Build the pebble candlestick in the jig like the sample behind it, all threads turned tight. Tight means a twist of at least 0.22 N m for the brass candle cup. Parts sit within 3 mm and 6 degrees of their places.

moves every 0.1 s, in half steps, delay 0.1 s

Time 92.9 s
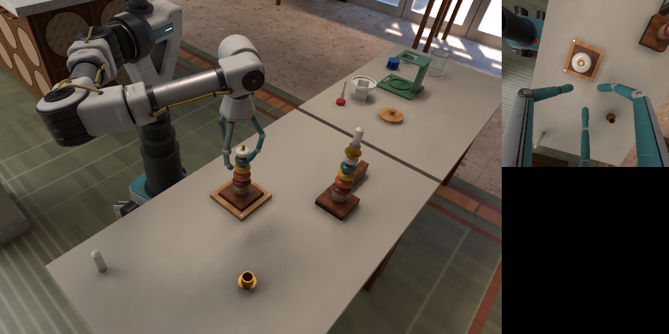C542 R501658428500600501562500421056t500465699i530517699m470517699e420601394

R519562390498514499500
R523568392498514499500
R524568393498514499500
R525568396498512499500
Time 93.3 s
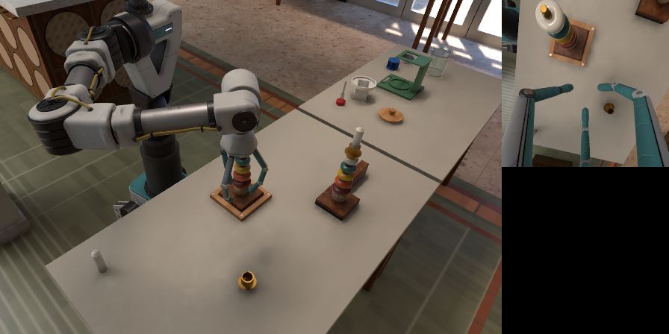C542 R503668408500600501556501417057t500465700i531518699m469517699e416606393

R526568394498514499500
R525568396498514499500
R524568393498514499500
R523568395498514499500
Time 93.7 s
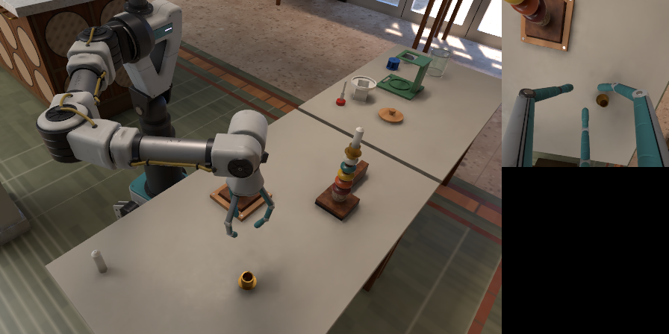C542 R508680389500600501549501413057t500465700i531518699m469517699e419611394

R523570399498512499500
R518570420498510499500
R511564451
R503548479497504498500
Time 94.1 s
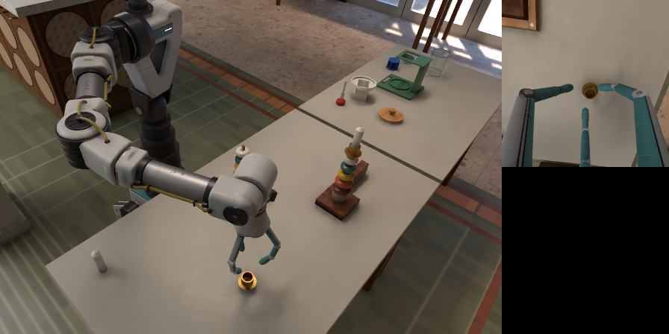C542 R512692372500600501542502409057t500465700i531518699m469517699e426615395

R500524496
R499508502
hold
hold
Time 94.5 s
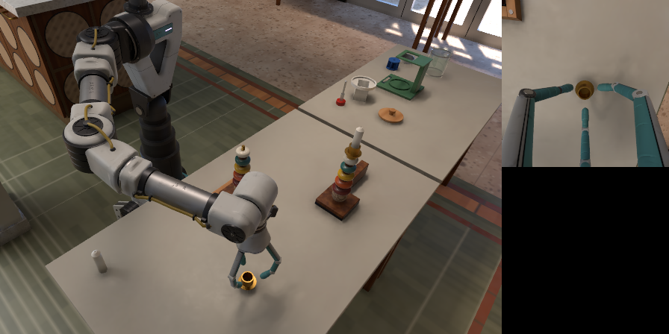C542 R512699369500600500541500409057t500465700i531518699m469517699e427618396

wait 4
R499494502
hold
hold
hold
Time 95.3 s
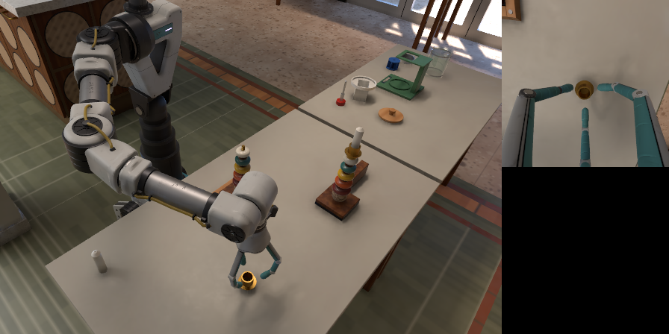C542 R513699369500600500541500409057t500465700i531518699m469517699e427618395

R500508504t500503500i498499500m502499500
R500520504t500505500i496498500m504498500
R500530504t500505500
R498532503t500505500i496498500m504498500
R498522503t500505500i496498500m504498500
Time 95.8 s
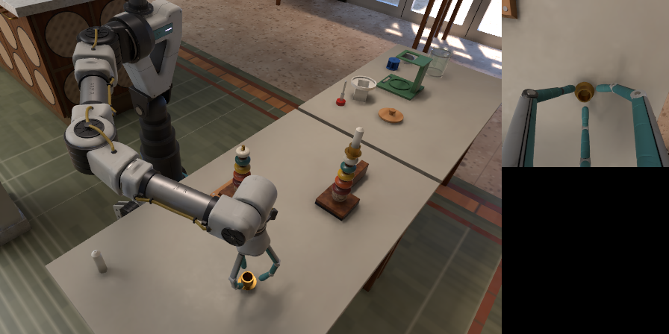C542 R513702369500600500541500409049t500470700i527516699m473516699e427619396

R498514503t500505500i496498500m504498500
Rt500505500i496498500m504498500
Rt500505500i496498500m504498500
Rt500505500i496498500m504498500
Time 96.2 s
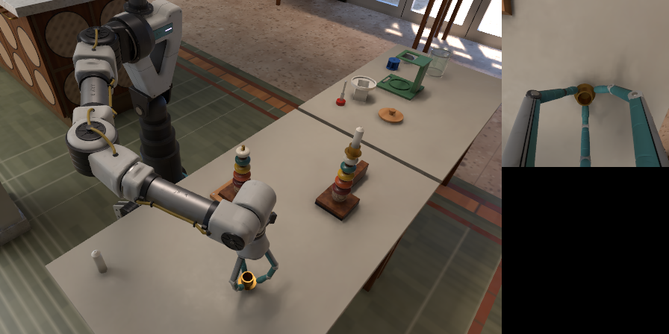C542 R512705369500600500541500409037t500477700i522513699m478513699e427621396

Rt500505500i496498500m504498500
R499496502t500500499i496498500m504498500
Ri496498500m499500500
Rt500499500i496497500m499500500
Rt500502500i498498499m503498499
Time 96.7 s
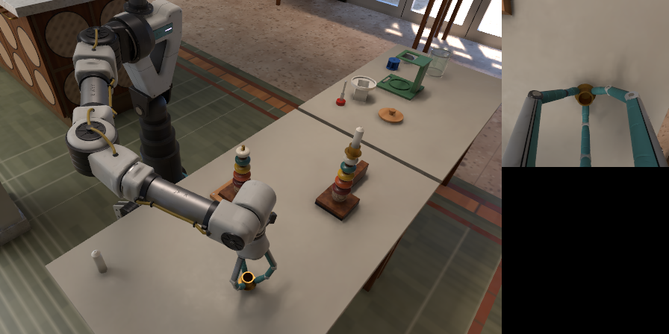C542 R512705369500600500541500409030t500479699i518511699m481512700e427621396

Rt500508498i492495497m511494497
R498494503499498502500i492495497
R500478504499492502500t500509497i489494496m512493496
R499458509500484500500t500510497i487493495m513491495
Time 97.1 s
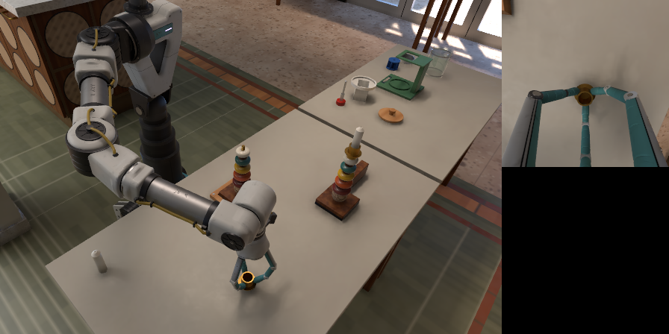C542 R512705369500600500541500409027t500480699i516509699m482511699e427621396

R499436529500474500500t500510497i486493495m514490495
R493424554500464500500e481466493
R492420579500458500500t500512496i484492494m516490494
R490420594500454500500t500513496i482490493m518489493
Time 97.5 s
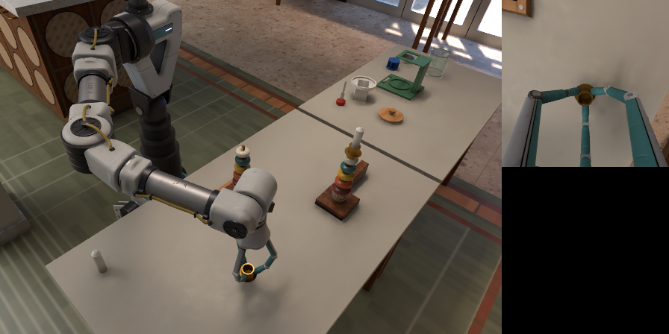C542 R512697372500600500552500415026t500481699i516509699m482511699e425617395

R491424602500454500500t500515495i480489492m520488492
R491424604502452501500m520487492
R491426604502452501500
R489424603502454501500t500514496
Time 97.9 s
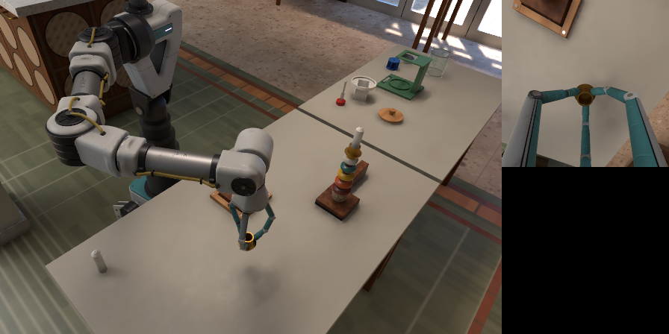C542 R511685388500600499573499432026t500481698i516509699m482511699e421612394

R488426605502454501500
R490426606500454500500
R490426606500454500500
R491426604500454500500
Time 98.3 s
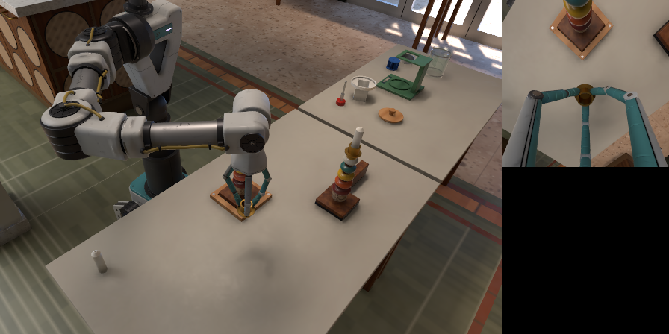C542 R509672406500600500589500455026t500481698i516509699m482511699e421608394

R489426603501452503500
R491426604501452503500e527468509
R491426604502452501500e531466511
R491426604500454500500e534468513
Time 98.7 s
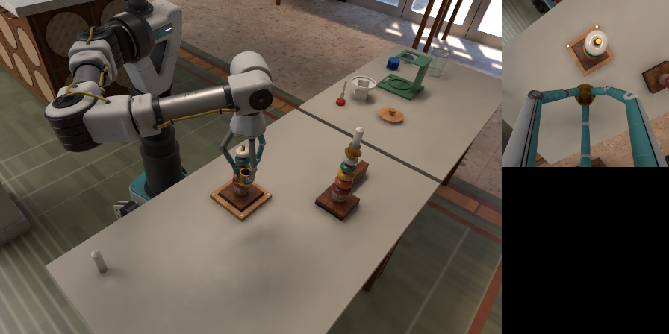C542 R508660423500600500598500481026t500481698i516509699m482511699e425603395

R489428603500454500500e537470515
R491434597500458500500e539472516
R492462576502466501500e530482513
R495490551502478501500
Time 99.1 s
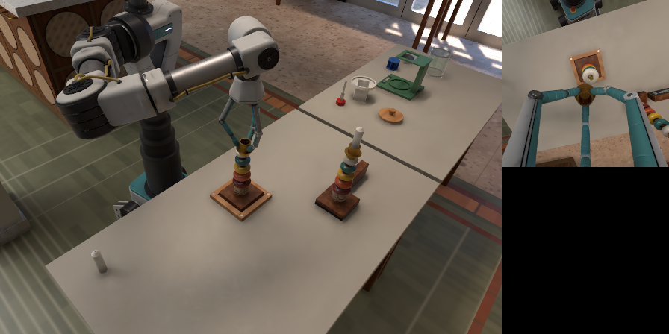C542 R506649440500600500600500508026t500481698i516509699m482511699e431597398

R496506526
R497506512500496500500
hold
hold
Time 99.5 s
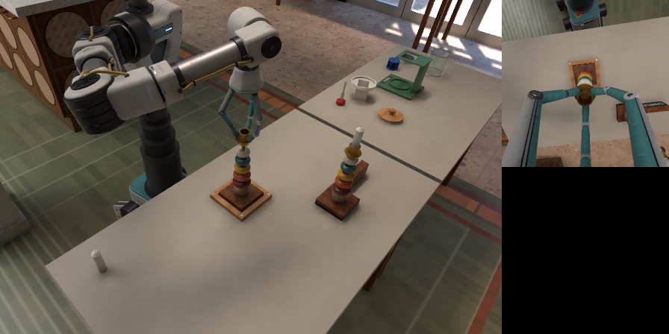C542 R506648446500600500598500518026t500481698i516509699m482511699e434596399

hold
hold
Rm521488492
R499498502
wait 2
